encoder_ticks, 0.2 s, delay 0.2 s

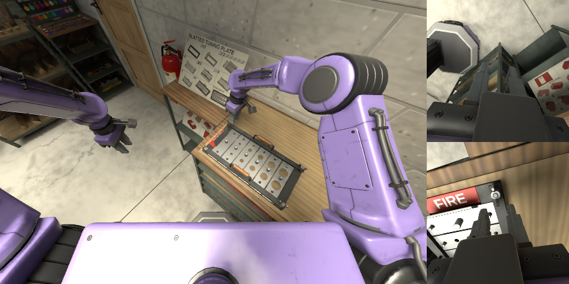R joints 123 -5 18 71 1 -63 -6, 592 -103 88, 0 0 -100, 73 -68 0, 28. L joints 159 13 -14 122 0 -41 90, 410 354 130, -1 0 -100, 100 -4 -1, 28. Torso joints 787. Base. Head 0 58. Camera 120 1 628, 53 0 -85, 0 -100 0
3443,1991,2256,2856,2062,1335,1977,28,3860,2191,1889,3436,2042,1578,3073,28,787,0,0,2048,2046,2707

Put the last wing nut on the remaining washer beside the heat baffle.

3606,2050,2182,3132,2066,1477,2062,28,3859,2191,1889,3435,2042,1578,3073,28,787,0,0,2048,2046,2707
